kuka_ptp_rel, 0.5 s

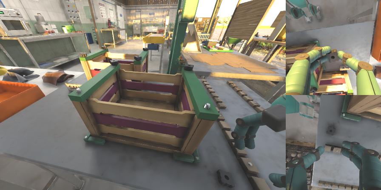R joints 68 67 -73 135 -109 81 -111, 305 -189 95, 0 1 -100, 97 26 0, 40, tips 0 -29 145, 12 28 146, -12 28 147. L joints 99 106 -85 139 -78 78 132, 299 326 251, 0 0 -100, 19 98 0, 17, tips 0 18 146, 12 -14 145, -12 -18 147. Torso joints 470. Base. Head 10 36. Camera 194 16 296, 79 14 -59, 18 -98 0

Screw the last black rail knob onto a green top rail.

R: PTP_REL {A1 1.53, A2 -3.73, A3 -5.44, A4 -0.53, A5 -3.78, A6 -1.85, A7 -32.09}
L: GRIP(1.5)
L: SET_thumb({thumb_x 0.0, thumb_y -2.8, thumb_z -0.3})
L: SET_index({index_x 0.0, index_y 2.1, index_z 0.0})
L: SET_middle({middle_x 0.0, middle_y 2.1, middle_z -0.1})
